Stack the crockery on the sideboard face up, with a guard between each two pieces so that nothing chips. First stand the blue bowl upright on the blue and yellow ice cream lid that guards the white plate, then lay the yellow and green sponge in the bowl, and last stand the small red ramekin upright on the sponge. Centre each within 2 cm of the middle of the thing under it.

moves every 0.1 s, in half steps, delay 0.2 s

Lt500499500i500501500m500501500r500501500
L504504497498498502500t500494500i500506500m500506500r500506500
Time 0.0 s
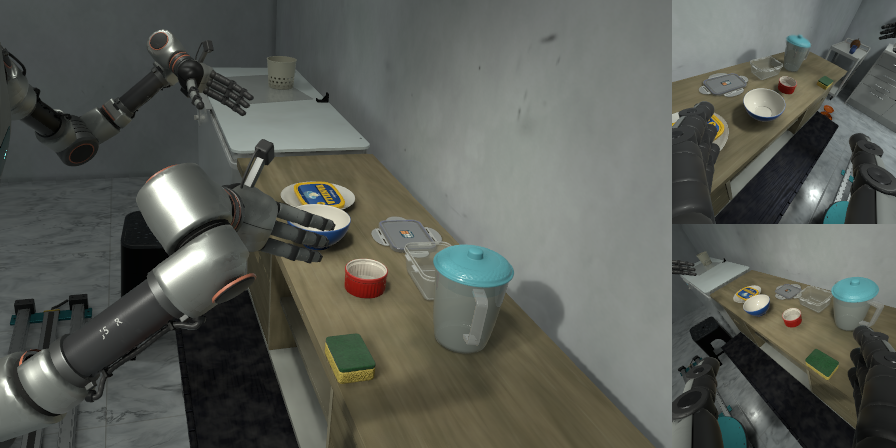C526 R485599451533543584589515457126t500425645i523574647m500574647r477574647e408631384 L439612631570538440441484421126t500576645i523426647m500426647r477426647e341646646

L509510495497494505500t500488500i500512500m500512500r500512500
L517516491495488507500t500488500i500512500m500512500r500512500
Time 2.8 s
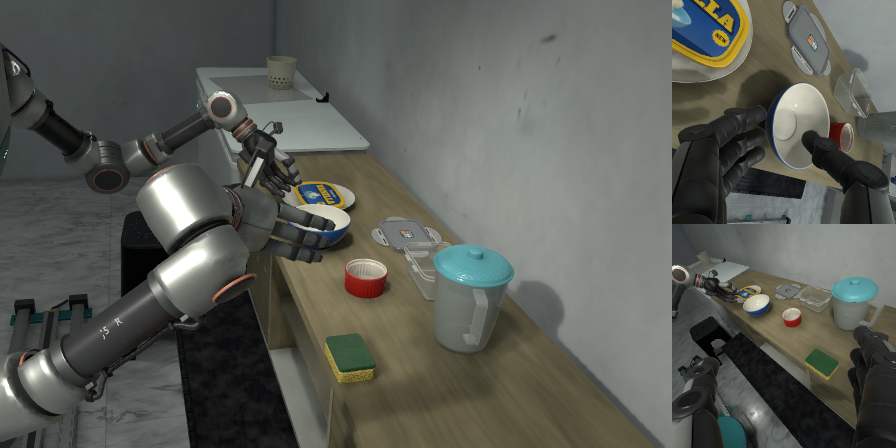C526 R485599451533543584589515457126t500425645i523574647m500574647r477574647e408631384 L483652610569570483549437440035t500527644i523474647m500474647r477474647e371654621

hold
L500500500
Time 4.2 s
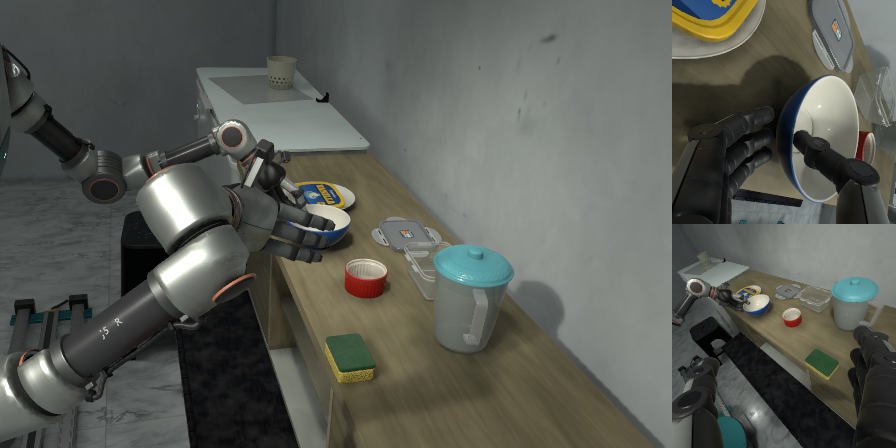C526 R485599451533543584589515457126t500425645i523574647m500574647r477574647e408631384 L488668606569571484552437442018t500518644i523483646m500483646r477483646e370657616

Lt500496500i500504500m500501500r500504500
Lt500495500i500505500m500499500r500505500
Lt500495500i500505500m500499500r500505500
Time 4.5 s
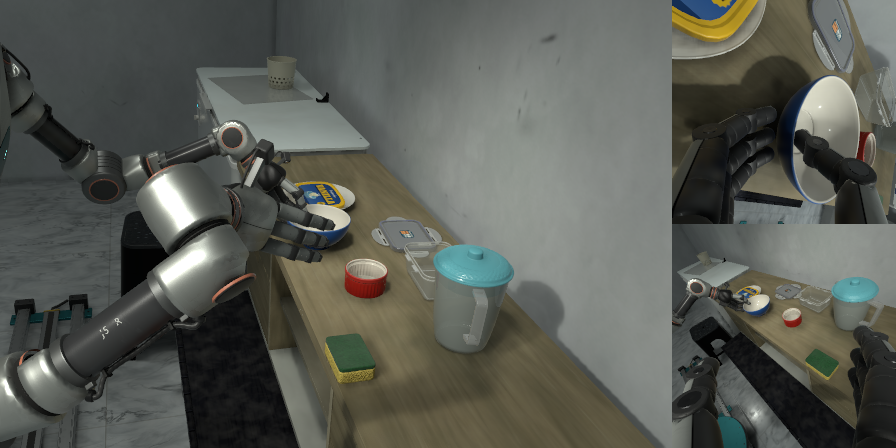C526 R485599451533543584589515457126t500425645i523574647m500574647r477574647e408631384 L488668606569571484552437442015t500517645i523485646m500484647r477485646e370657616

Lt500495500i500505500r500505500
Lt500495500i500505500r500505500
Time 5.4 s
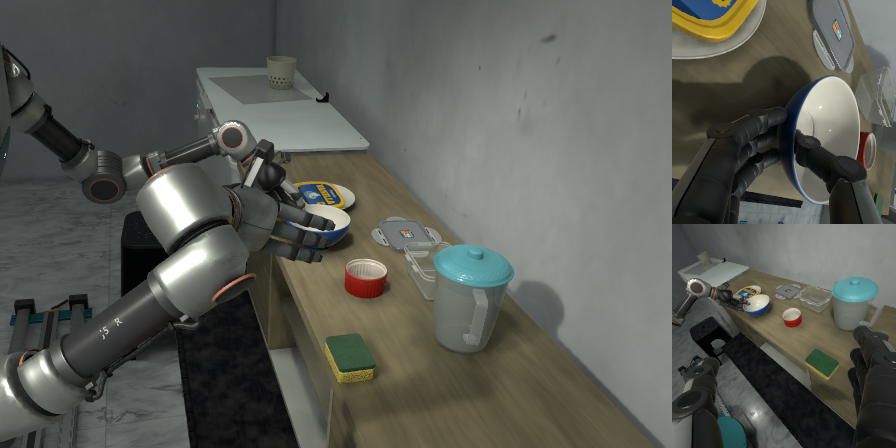C526 R485599451533543584589515457126t500425645i523574647m500574647r477574647e408631384 L488668606569571485552437442006t500509644i523493646m500485646r477492645e370657616

L500462500m500519492
L499438506
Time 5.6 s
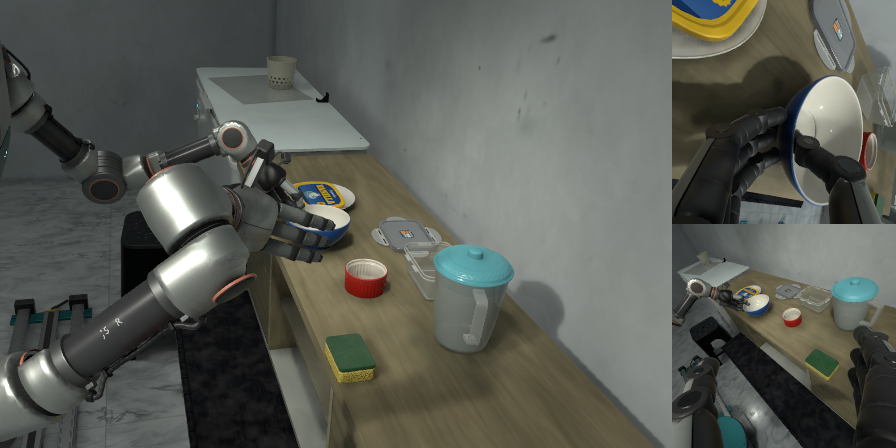C526 R485599451533543584589515457126t500425645i523574647m500574647r477574647e408631384 L488668606568571485552438442006t500509644i523493646m500485646r477492646e371657616

L498424514t500468477e523476515
L498424539498496500500i500512494m500520491r500518492
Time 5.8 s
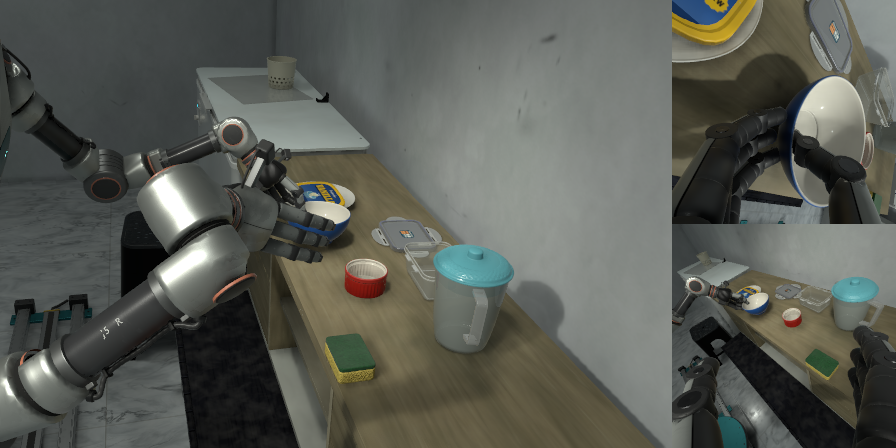C526 R485599451533543584589515457126t500425645i523574647m500574647r477574647e408631384 L488661607569571485552438442005t500508643i523498644m500485646r477493645e372655617

L496438565498494500500
L493458588498492498500
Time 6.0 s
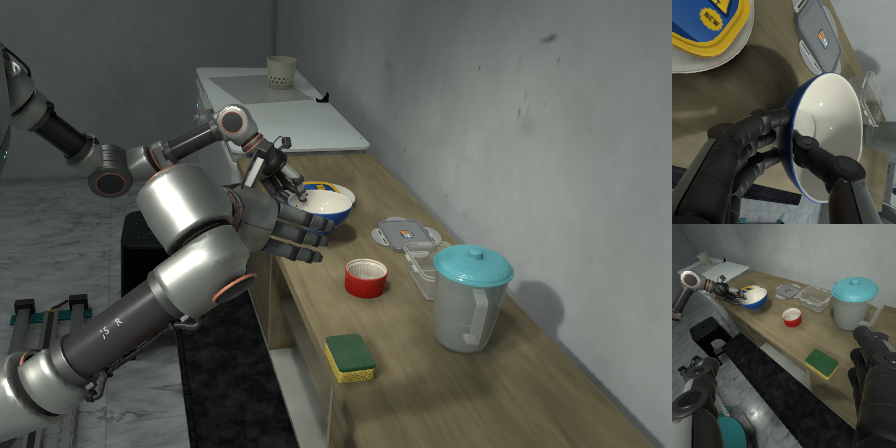C526 R485599451533543584589515457126t500425645i523574647m500574647r477574647e408631384 L488655609568571485552438442004t500508643i523497644m500486646r477493645e375652620

L493478600500492498500m500516492r500520490e493480535
L496490602500492498500e492484530
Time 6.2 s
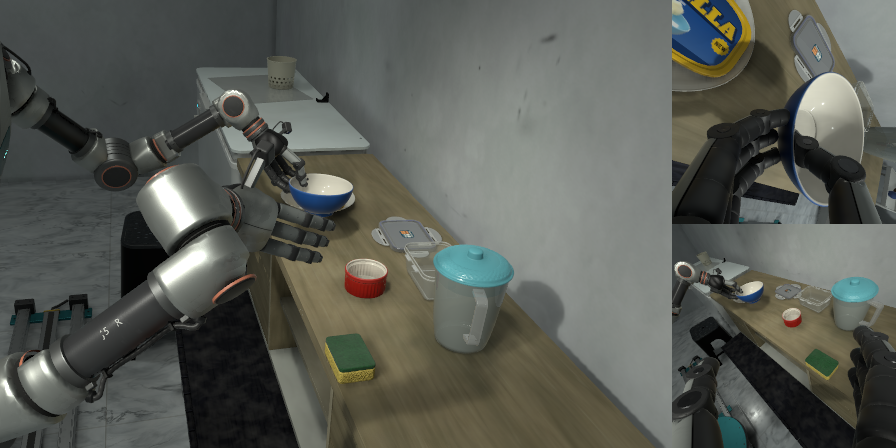C526 R485599451533543584589515457126t500425645i523574647m500574647r477574647e408631384 L487648620569571487555438444002t500507643i523497644m500487646r477492646e375648624

L496496602500490498500e490482530
L496502602500490498500e488482530
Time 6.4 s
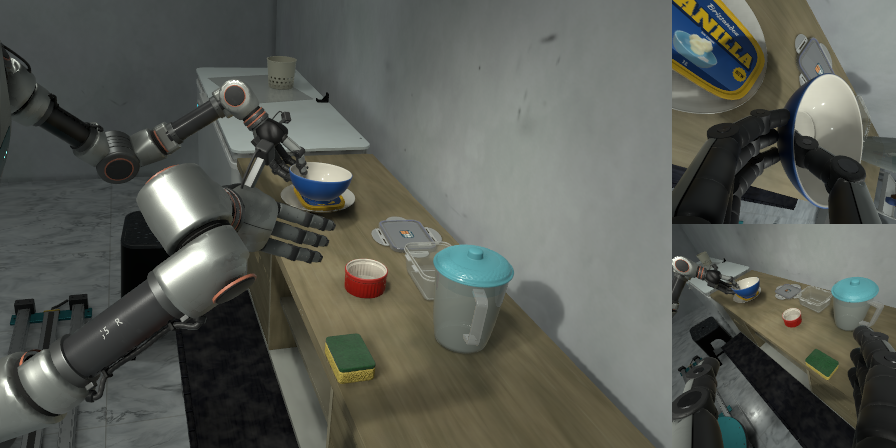C526 R485599451533543584589515457126t500425645i523574647m500574647r477574647e408631384 L487647628569571489556438445002t500507643i523497644m500487646r477492646e374646628

L495508600500490498500e490482528
L495518596500490500500e492484524
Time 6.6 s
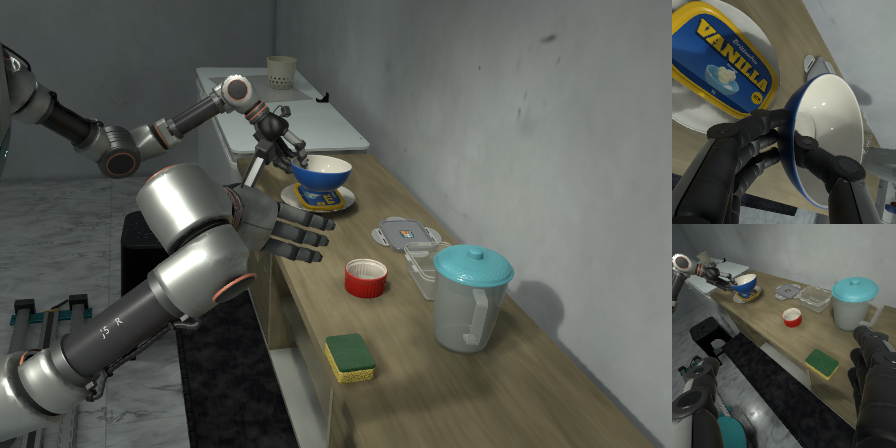C526 R485599451533543584589515457126t500425645i523574647m500574647r477574647e408631384 L487647642570571492558437448002t500507643i523497644m500487646r477492646e373644631

L493524588500492500500e493488519
L494526568500494498500
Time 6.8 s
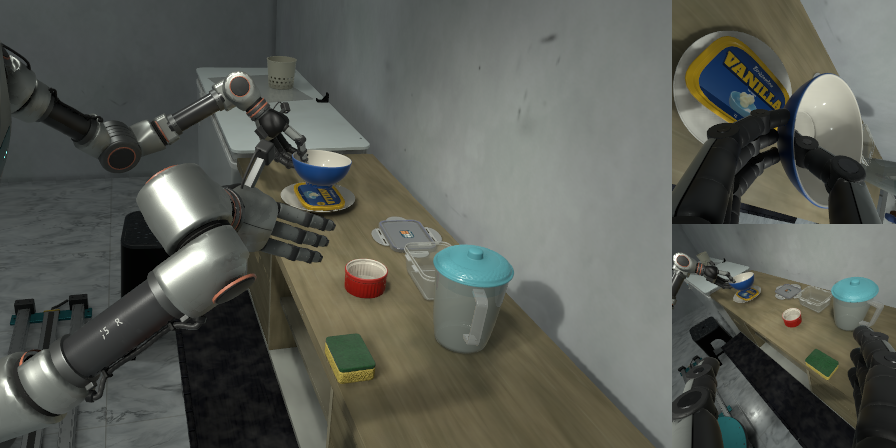C526 R485599451533543584589515457126t500425645i523574647m500574647r477574647e408631384 L486649653570571494560438450002t500507643i523497644m500487646r477492646e373642634

L497520545500496498500
L498512525
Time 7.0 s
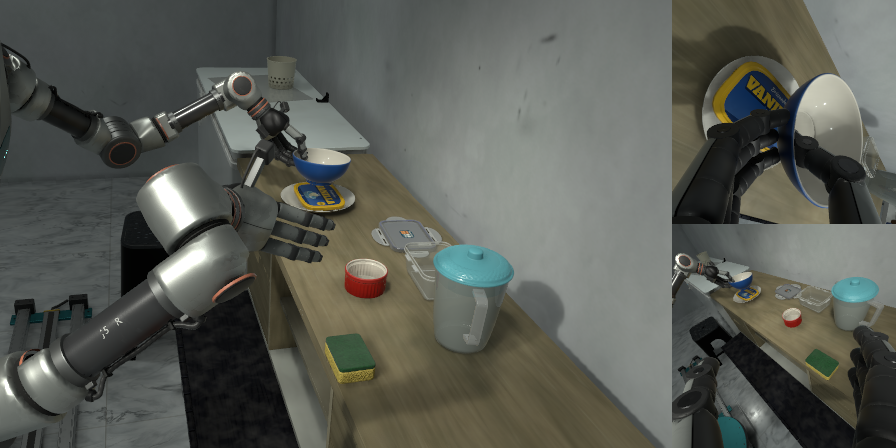C526 R485599451533543584589515457126t500425645i523574647m500574647r477574647e408631384 L486652660570572495561438451002t500507643i523497644m500487646r477492646e372641636

hold
L500500500500498498500
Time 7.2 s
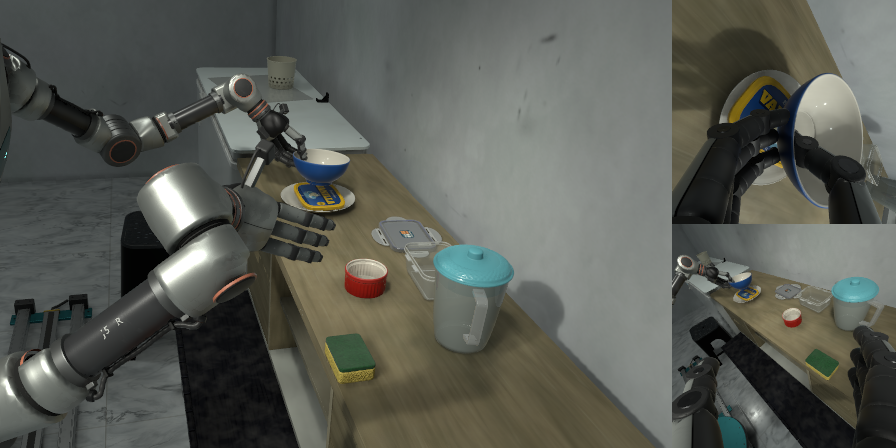C526 R485599451533543584589515457126t500425645i523574647m500574647r477574647e408631384 L485654665570571496561437452002t500507643i523497644m500487646r477492646e372640636

L500498498
hold
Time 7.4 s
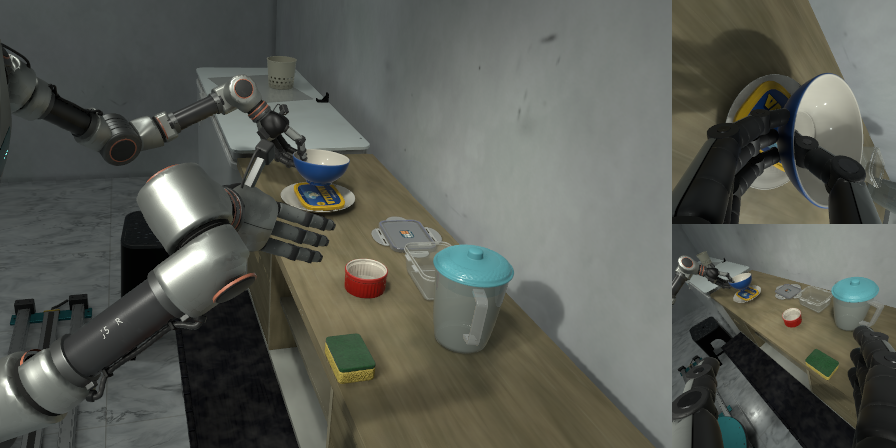C526 R485599451533543584589515457126t500425645i523574647m500574647r477574647e408631384 L485654665570571497561437452002t500507643i523497644m500487646r477492646e372641636

L500500498502500498500
L499506496505500495500
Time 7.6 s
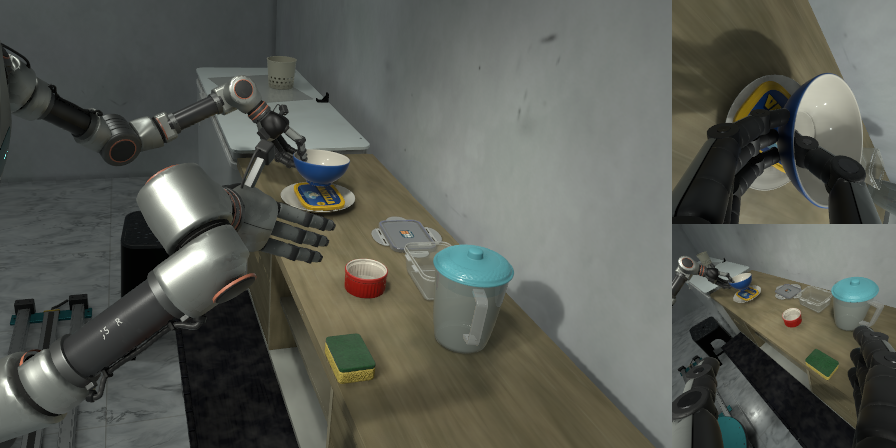C526 R485599451533543584589515457126t500425645i523574647m500574647r477574647e408631384 L485654665570571497561437452002t500507643i523497644m500487646r477492646e372641636

L501512494509500495500
L501516492511500494500
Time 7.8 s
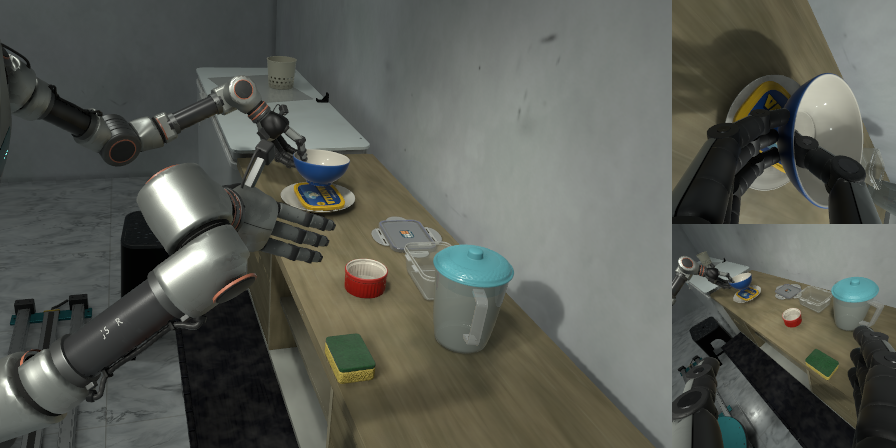C526 R485599451533543584589515457126t500425645i523574647m500574647r477574647e408631384 L486655664571571498561438451002t500507643i523497644m500487646r477492646e371642636

L499518494507500495500t500469479m500517492r500521490
L499518496503500495500
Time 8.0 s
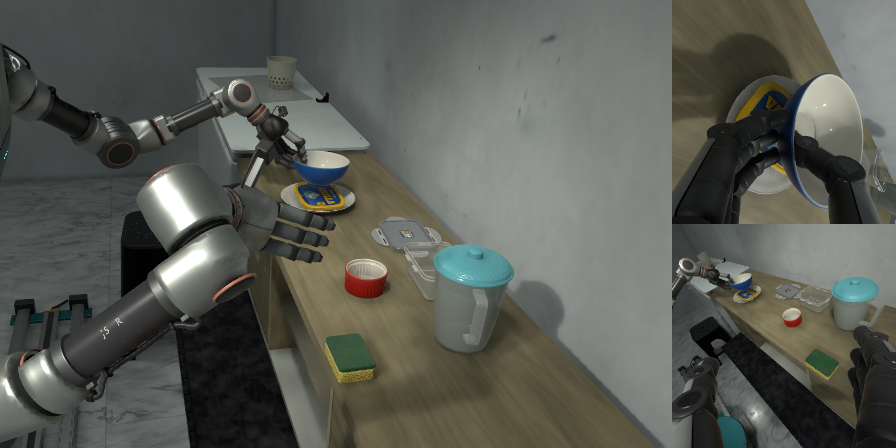C526 R485599451533543584589515457126t500425645i523574647m500574647r477574647e408631384 L486657664572569502560439448002t500507643i523497644m500487646r477492646e370644635

L499518496
L500516498
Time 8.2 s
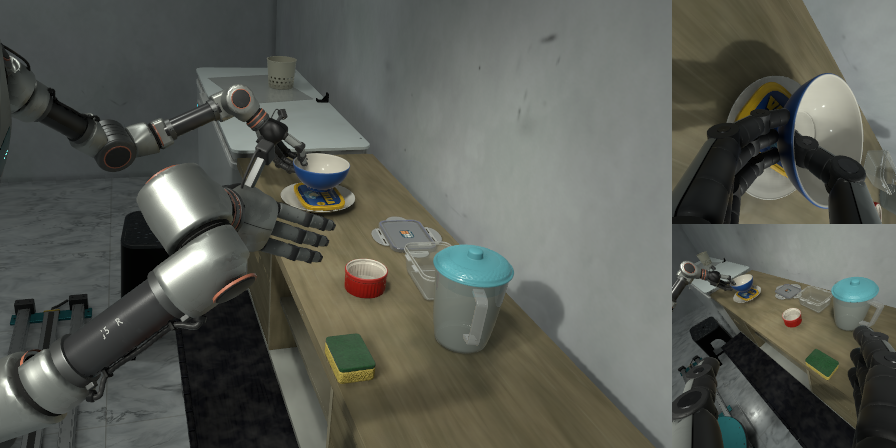C526 R485599451533543584589515457126t500425645i523574647m500574647r477574647e408631384 L486659663573568503559439447002t500507643i523497644m500487646r477492646e369645634

L500510498
Lt500471480m500516492r500520490
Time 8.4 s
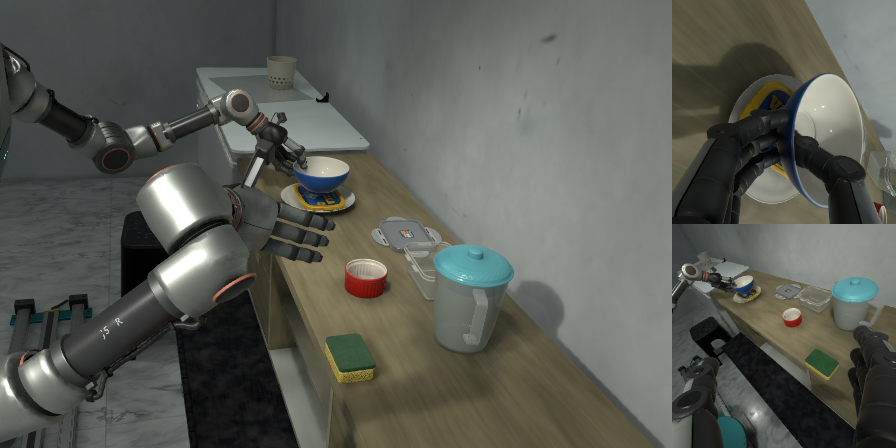C526 R485599451533543584589515457126t500425645i523574647m500574647r477574647e408631384 L486661663573568503559439447002t500507643i523497644m500487646r477492646e368646634

L500500500500500500500t500485492i500506498m500508497r500510496
Lt500501500i500500501m500500501r500501500
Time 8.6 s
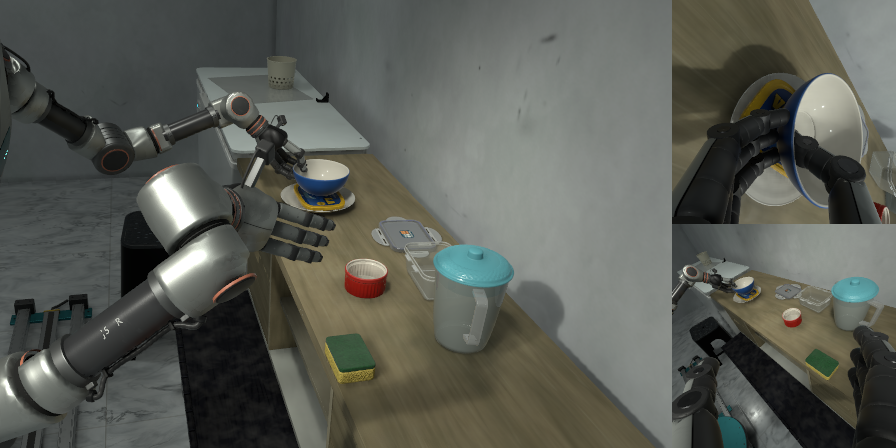C526 R485599451533543584589515457126t500425645i523574647m500574647r477574647e408631384 L486662663573568503559439447002t500507643i523497644m500487646r477492646e368646634

L498498500i500499500m500499500r500499500
Lt500501500i500498500m500499500r500498500
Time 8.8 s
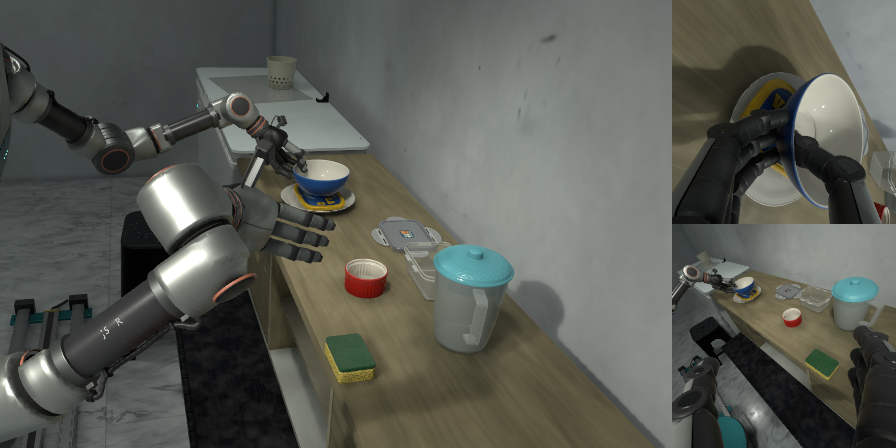C526 R485599451533543584589515457126t500425645i523574647m500574647r477574647e408631384 L486662663573569503559440446004t500508644i523497644m500486647r477491646e368646634

Lt500501499i500497500m500498499r500498500
Lt500502499i500496500m500497499r500497500
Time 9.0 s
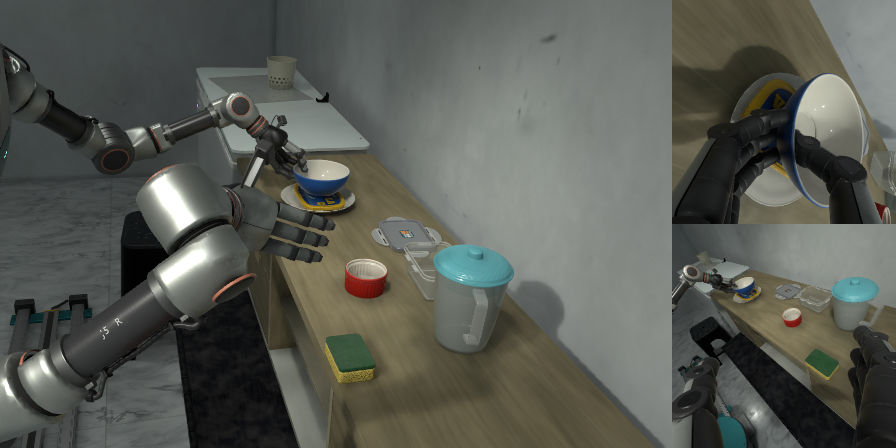C526 R485599451533543584589515457126t500425645i523574647m500574647r477574647e408631384 L486662663573568503559439447007t500510644i523496644m500485647r477490646e368646634

Lt500511500i500486501m500491499r500490500
Lt500515501i500481502m500486500r500487501
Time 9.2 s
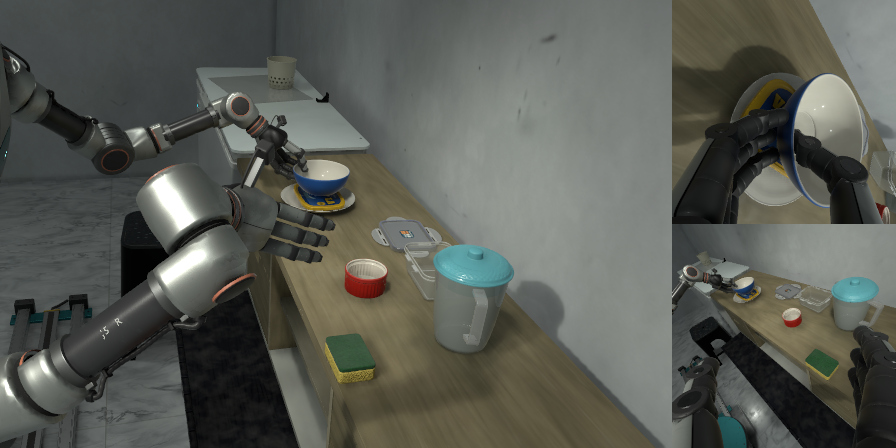C526 R485599451533543584589515457126t500425645i523574647m500574647r477574647e408631384 L486662663573568503559439447009t500511644i523494644m500483646r477489646e368646634

Li500482502m500490500
Li500490502m500497501
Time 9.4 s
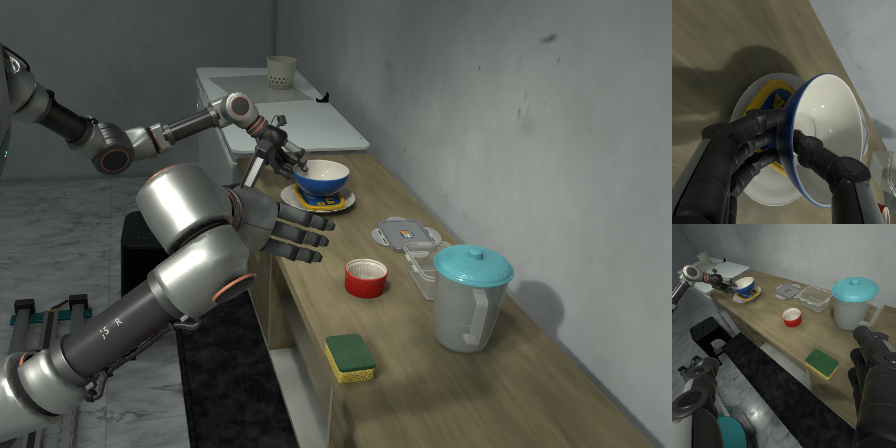C526 R485599451533543584589515457126t500425645i523574647m500574647r477574647e408631384 L486662663573568503559439447022t500517644i523485645m500477646r477482646e368646634

Li500497501m500502500r500498500
Lm500504500
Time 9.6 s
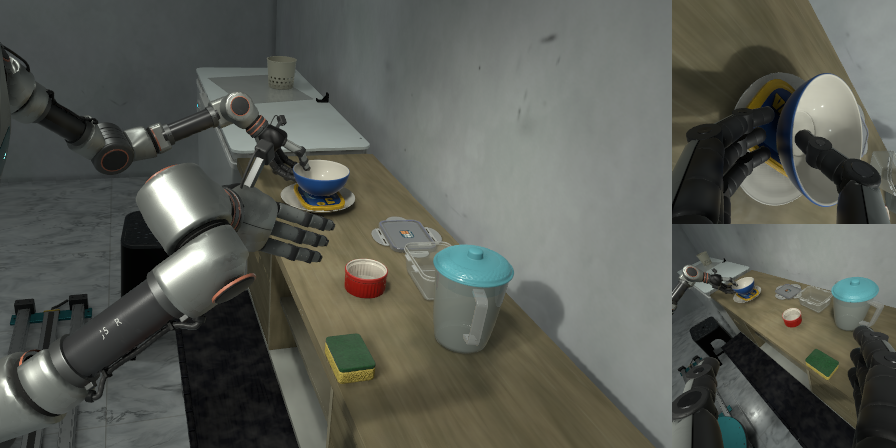C526 R485599451533543584589515457126t500425645i523574647m500574647r477574647e408631384 L486662663573568503559439447033t500523645i523477646m500472646r477477647e368646634

hold
hold
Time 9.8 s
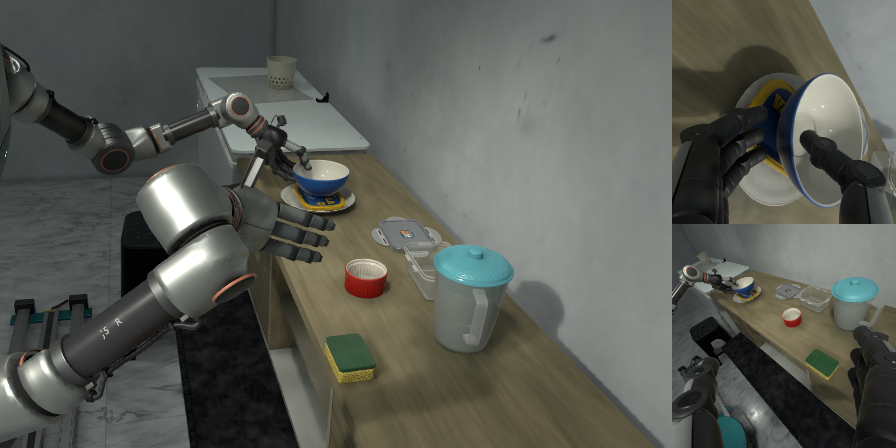C526 R485599451533543584589515457126t500425645i523574647m500574647r477574647e408631384 L486662663573568503559439447032t500525645i523476647m500475646r477476647e368646634

hold
L495484505
L489464510
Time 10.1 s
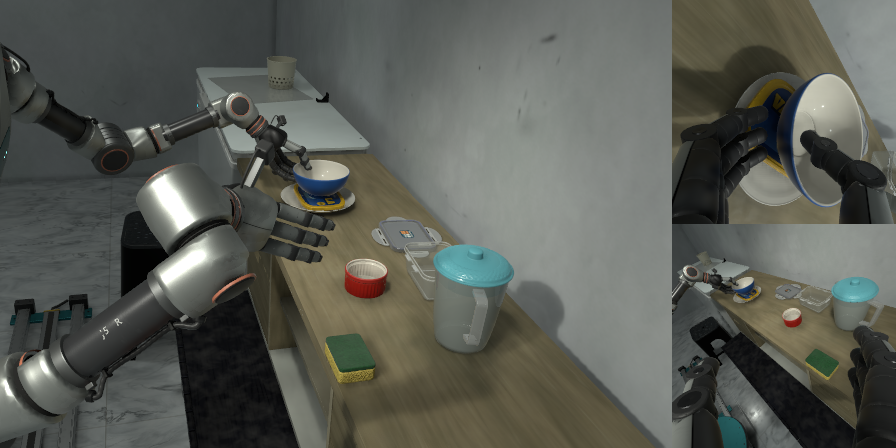C526 R485599451533543584589515457126t500425645i523574647m500574647r477574647e408631384 L486662663573568503559439447032t500526645i523476647m500476646r477476647e368646634

L484446515e500486514
L482434515e502482516
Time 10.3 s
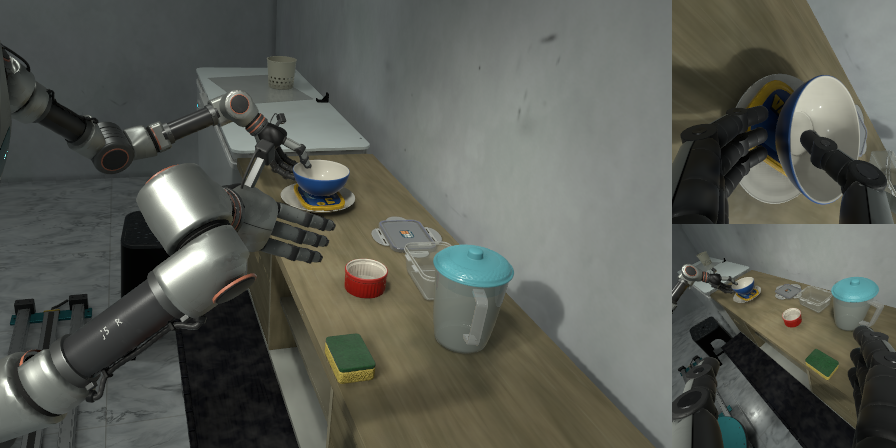C526 R485599451533543584589515457126t500425645i523574647m500574647r477574647e408631384 L485658664573568503559439447032t500526645i523476647m500476646r477476647e368645635

L486428512e505474519
L488424512e507470521
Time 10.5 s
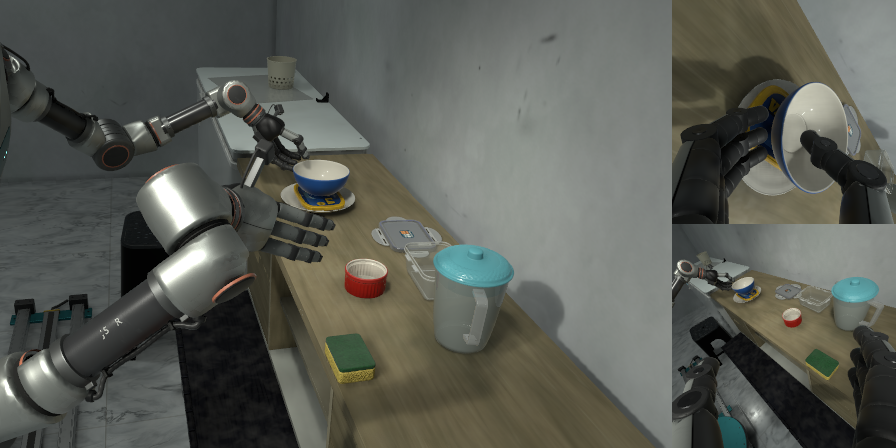C526 R485599451533543584589515457126t500425645i523574647m500574647r477574647e408631384 L483651666573568503559439447032t500526645i523476647m500476646r477476647e368643637

L493426507e513468518
L497430505e517470516
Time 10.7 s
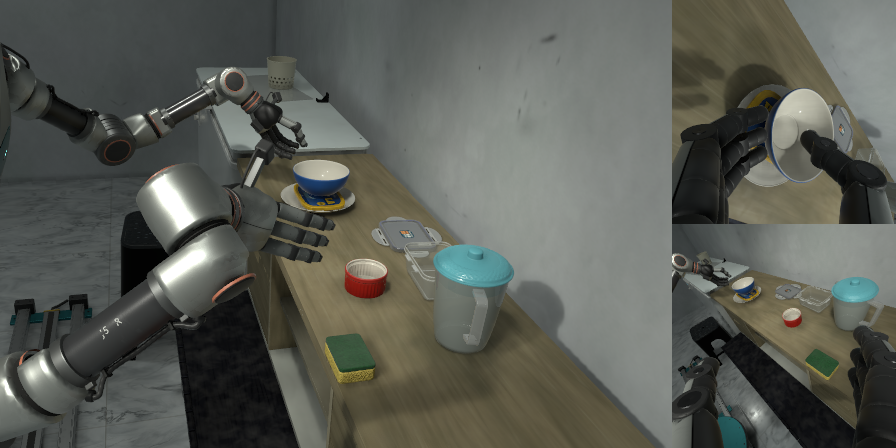C526 R485599451533543584589515457126t500425645i523574647m500574647r477574647e408631384 L481643667573568503559439447032t500526645i523476647m500476646r477476647e368640639

L500446502
L500464500
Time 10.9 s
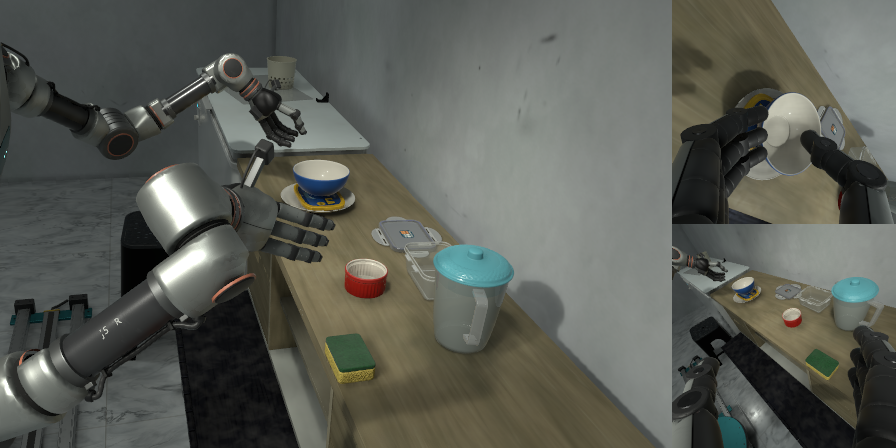C526 R485599451533543584589515457126t500425645i523574647m500574647r477574647e408631384 L481633668573568503559439447032t500526645i523476647m500476646r477476647e370637641

L500482500
hold
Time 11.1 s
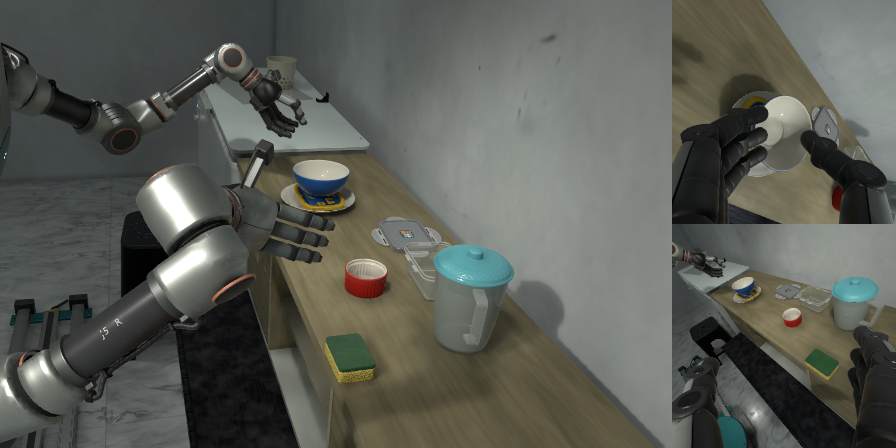C526 R485599451533543584589515457126t500425645i523574647m500574647r477574647e408631384 L481631667573568503559439447032t500526645i523476647m500476646r477476647e371635642

hold
hold
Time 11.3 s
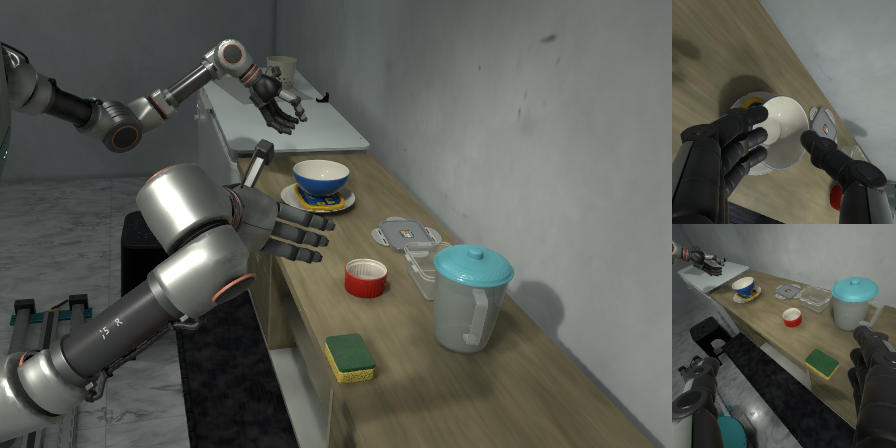C526 R485599451533543584589515457126t500425645i523574647m500574647r477574647e408631384 L481630668573568503559439447032t500526645i523476647m500476646r477476647e371634642

B500498496
B500492484
B500483467
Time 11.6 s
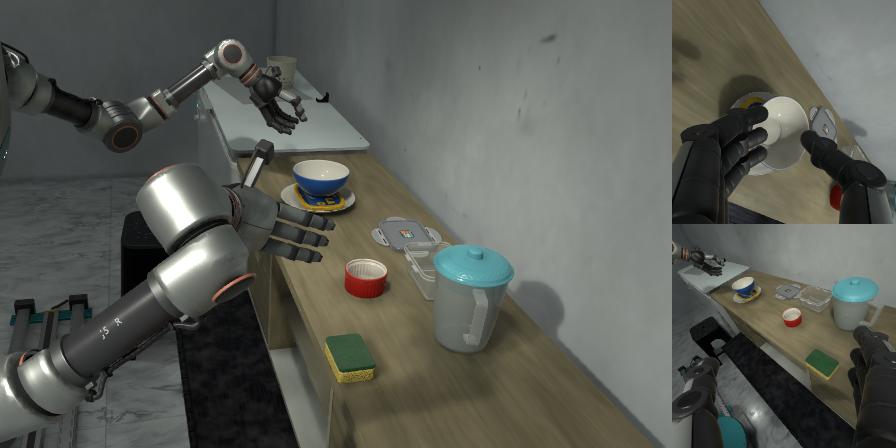C526 R485599451533543584589515457126t500425645i523574647m500574647r477574647e407631383 L481630667573568503559439447032t500526645i523476647m500476646r477476647e372634642

B500475451
B501469440
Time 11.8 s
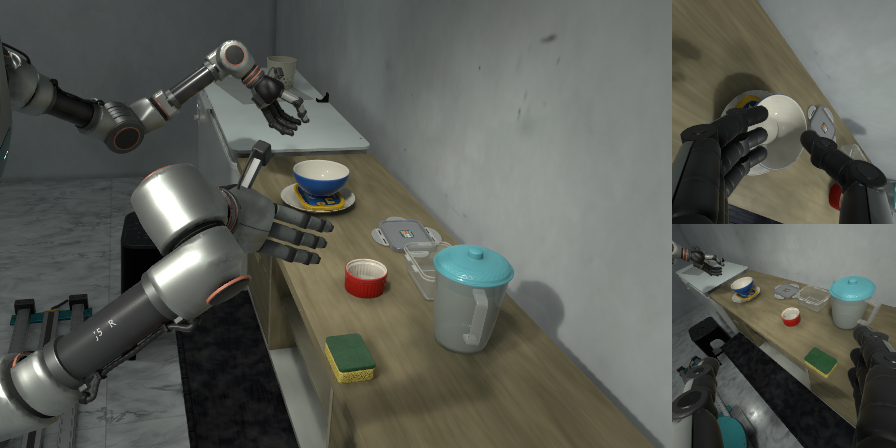C526 R483599441537544582587515453126t500425645i523574647m500574647r477574647e403631377 L489631658573568499556439444032t500526645i523476647m500476646r477476647e379634637

B502467434
B504467435
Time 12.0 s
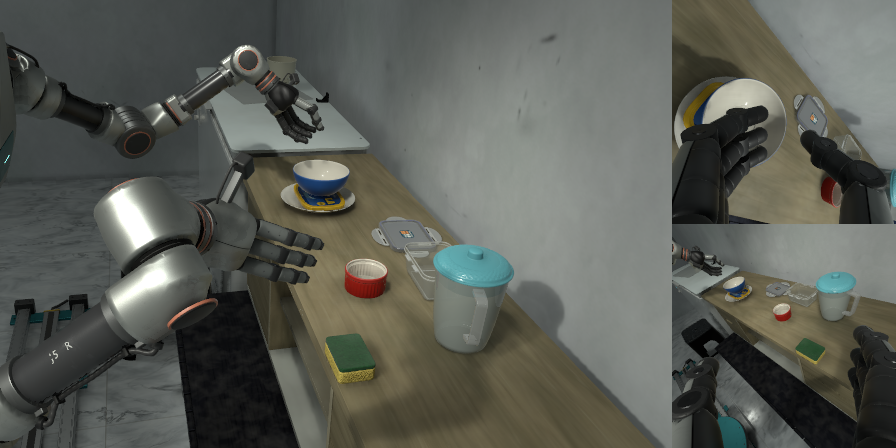C526 R479599426542543579584515447126t500425645i523574647m500574647r477574647e392631364 L500630642573568494552439440032t500526645i523476647m500476646r477476647e392634625

B506471441
B505477452
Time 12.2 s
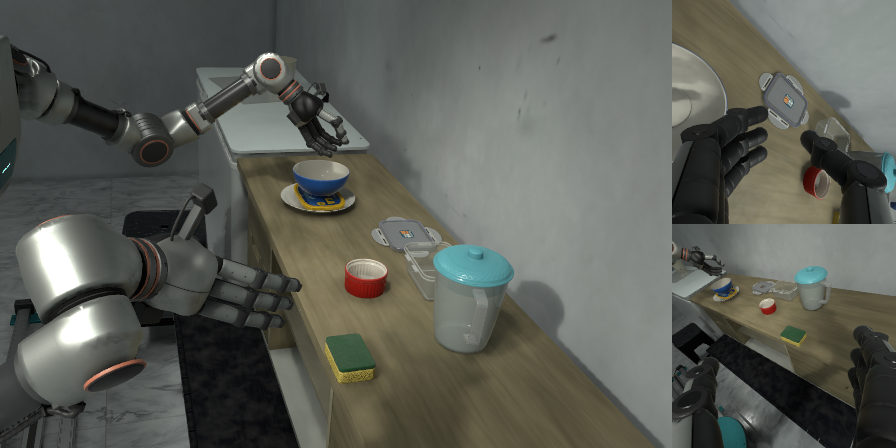C526 R471599398552543574576515437126t500425645i523574647m500574647r477574647e380631352 L519630609572568485544439434032t500526645i523476647m500476646r477476647e407634611

B504484466
B503492483
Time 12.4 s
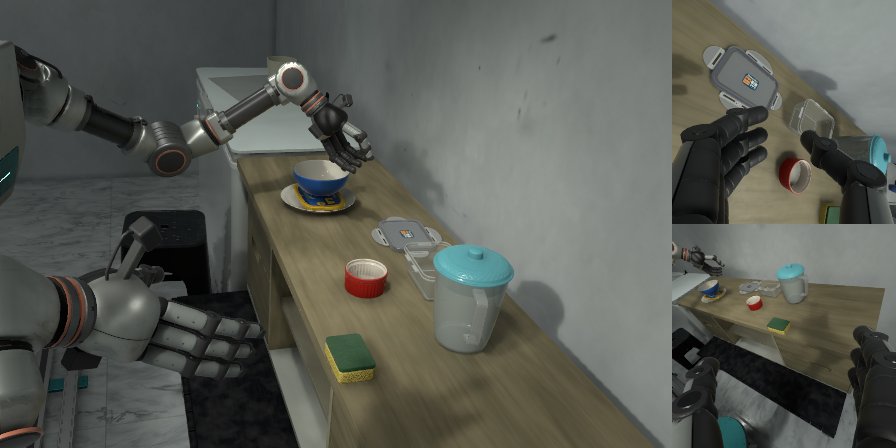C526 R465600382558543569571515431126t500425645i523574647m500574647r477574647e371631343 L530630589570569480539440431032t500526645i523476647m500476646r477476647e417634600

hold
hold
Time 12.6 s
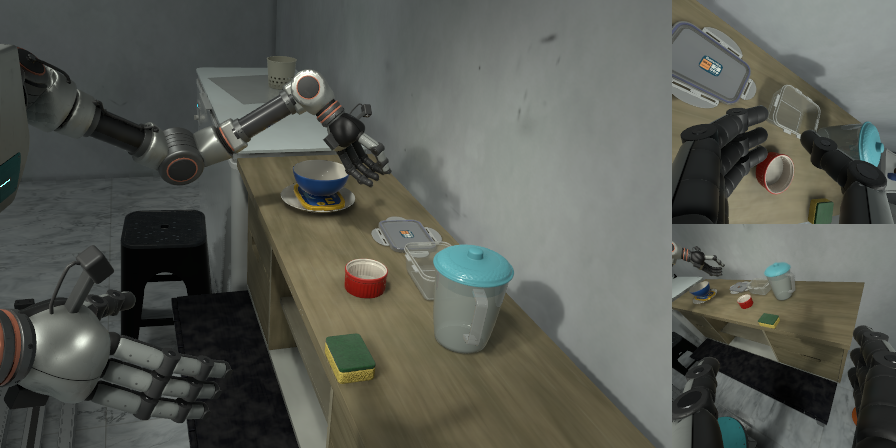C526 R463600376560543568569515429126t500425645i523574647m500574647r477574647e367631340 L533630581570568478537440429032t500526645i523476647m500476646r477476647e422634595

hold
hold
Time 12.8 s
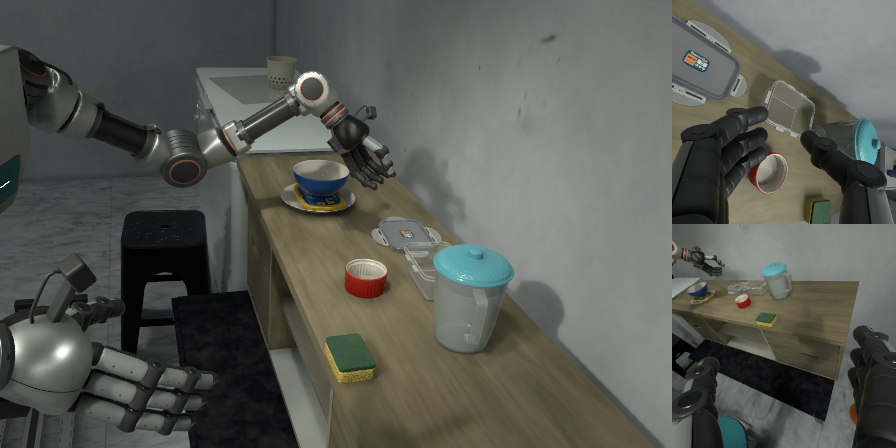C526 R463599376560543568569515429126t500425645i523574647m500574647r477574647e367631340 L533630581570568478537439430032t500526645i523476647m500476646r477476647e421634595

hold
hold
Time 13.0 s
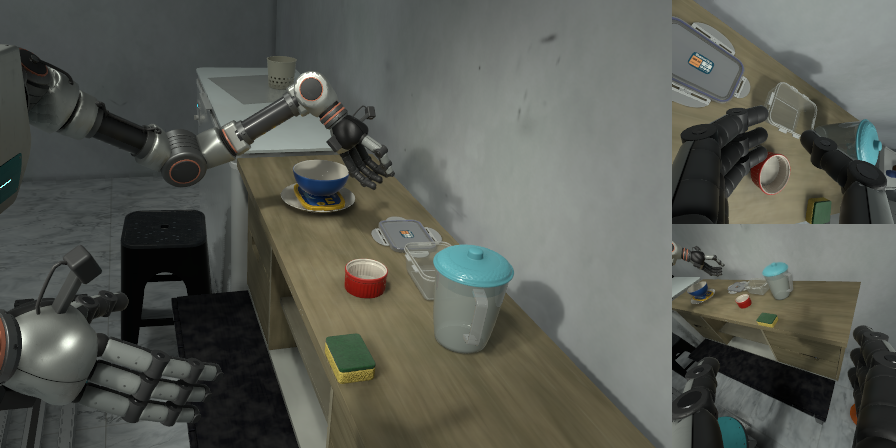C526 R463599377560543568569515429126t500425645i523574647m500574647r477574647e367631340 L533630582570568478537439430032t500526645i523476647m500476646r477476647e421634595

hold
hold
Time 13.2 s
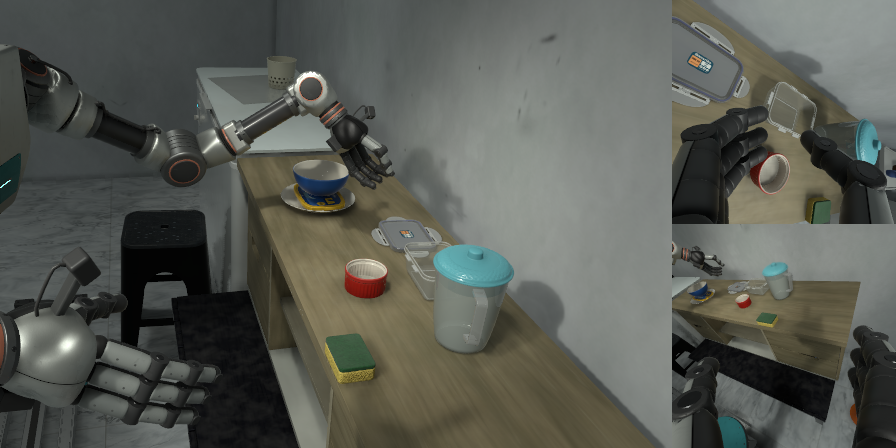C526 R463599376560543568569515429126t500425645i523574647m500574647r477574647e367631340 L533630581570568478537439430032t500526645i523476647m500476646r477476647e421634595

hold
L497504482504506497500t500501500i500499500m500499500r500498500
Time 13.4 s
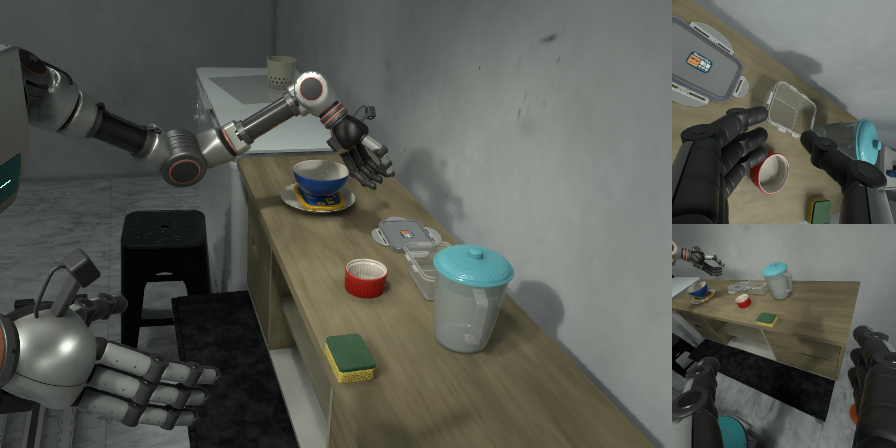C526 R463599377560543568569515429126t500425645i523574647m500574647r477574647e367631340 L533630582570568478537439430032t500526645i523476647m500476646r477476647e421634595

L495510466508514497500t500507500i500493500m500493500r500493500
L492516449511522494500t500512500i500488500m500487500r500487500
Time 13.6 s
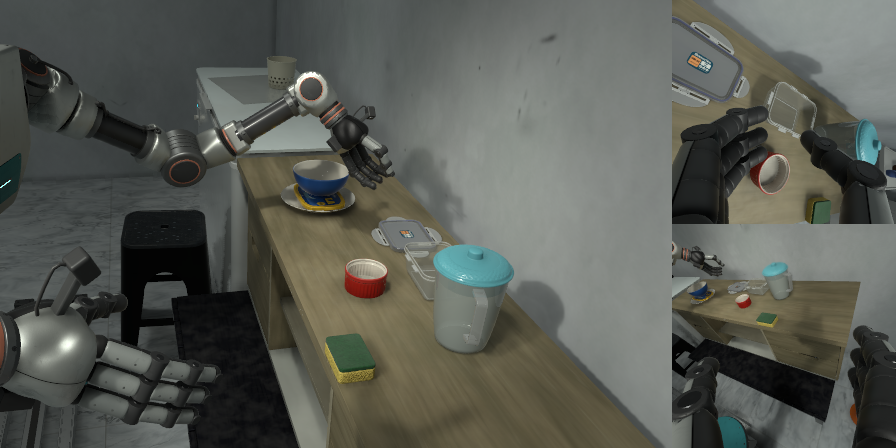C526 R463599377560543568569515429126t500425645i523574647m500574647r477574647e367631340 L533630581570568478537439429032t500526645i523476647m500476646r477476647e421635595

L492518436513528494500t500517500i500483500m500483500r500484500
L491522431513530494500t500519500i500482500m500482500r500482500e499518480
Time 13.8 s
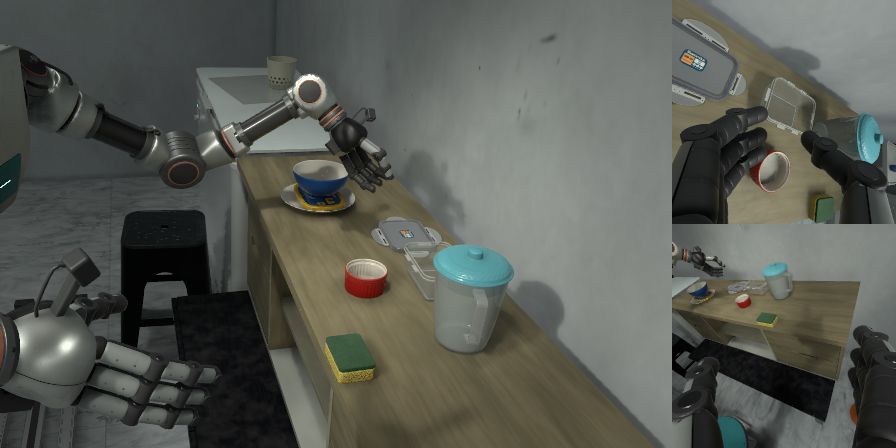C526 R463599377560543568569515429126t500425645i523574647m500574647r477574647e367631340 L532632575569568475528442423042t500530645i523471647m500470647r477471647e420636594

L491522427513532492500t500518500i500483500m500483500r500483500
L488522425515532492500t500513500
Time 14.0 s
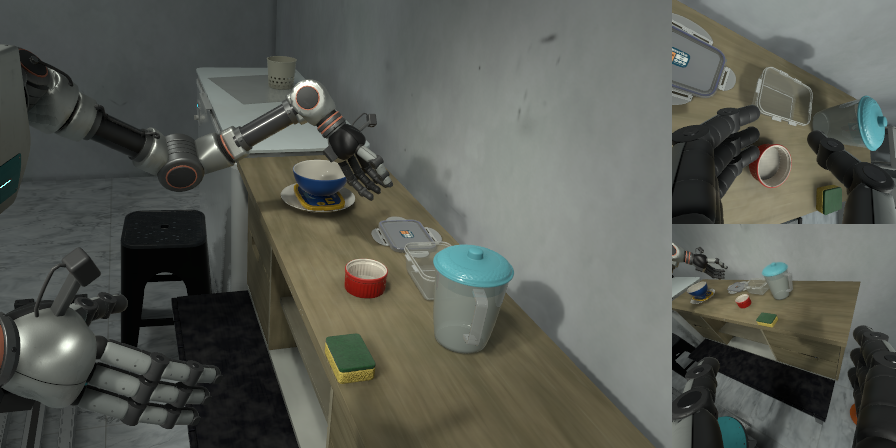C526 R463599377560543568569515429126t500425645i523574647m500574647r477574647e367631340 L531634569568568472521445419057t500538645i523463647m500463647r477463647e420638592

L489520427515532494500
L489522427515532494500
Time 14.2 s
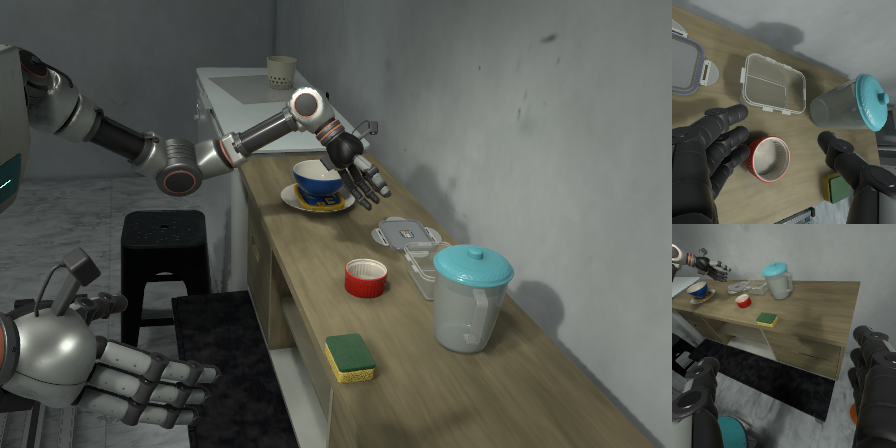C526 R463599377560543568569515429126t500425645i523574647m500574647r477574647e367631340 L530637559566567466506451413081t500550645i523451647m500451647r477451647e420639591

L491522427515532492500e504512475
L491522427515532492500e506512473
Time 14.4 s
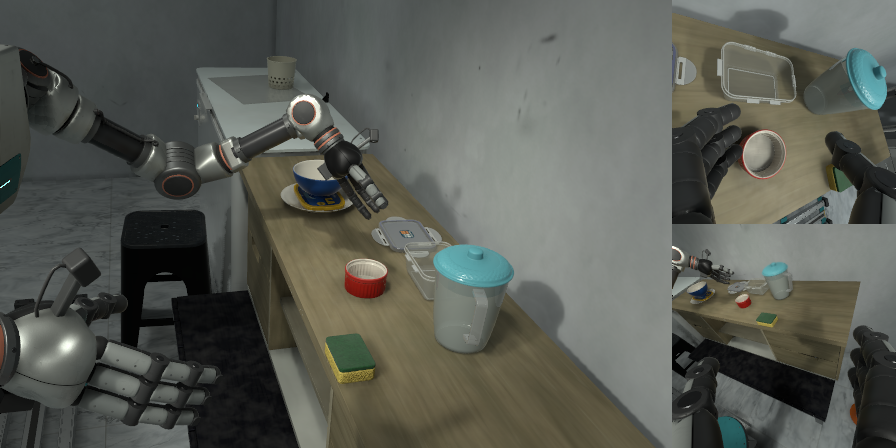C526 R463599377560543568569515429126t500425645i523574647m500574647r477574647e367631340 L529638552564568463497454411085t500552645i523449647m500449647r477449647e421640589

L491520427515532494500e508506476
L491520427513532494500e510502476
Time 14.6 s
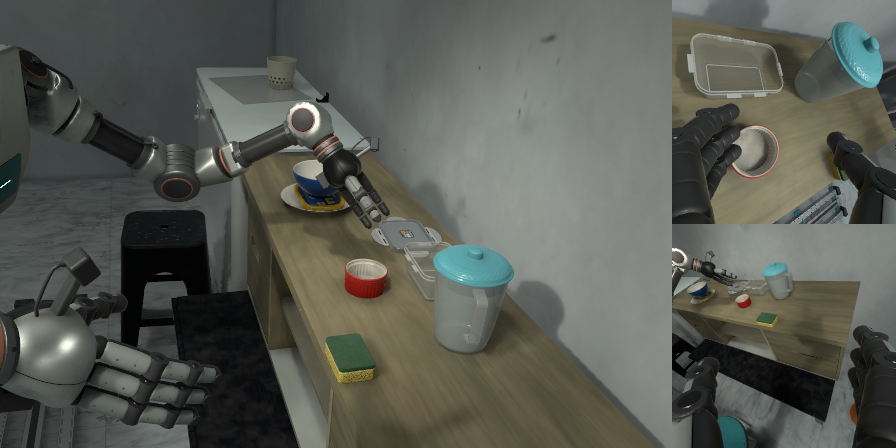C526 R463599377560543568569515429126t500425645i523574647m500574647r477574647e367631340 L527642542561568459482462409086t500553645i523449647m500449647r477449647e421641586

L491522427513530492500e510502474
L491522427515530492500e510502474
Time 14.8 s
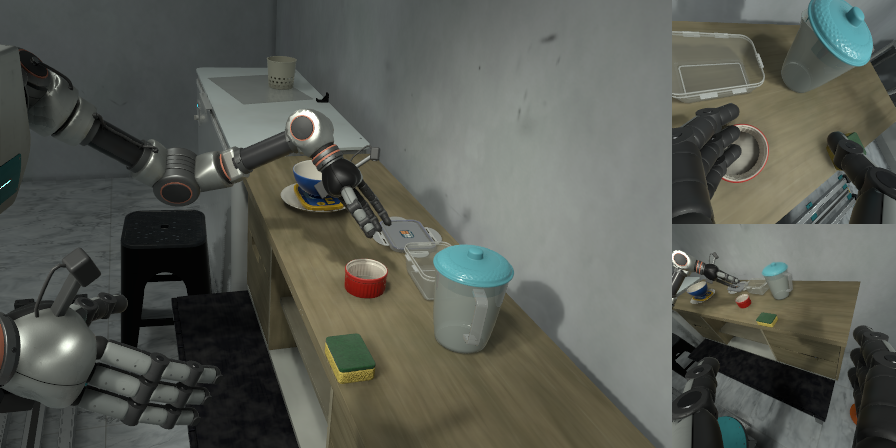C526 R463599377560543568569515429126t500425645i523574647m500574647r477574647e367631340 L526643536558569457473466410086t500553645i523449647m500449647r477449647e422642583

L491520427515532492500e514498472
L491520427515532494500e515496469
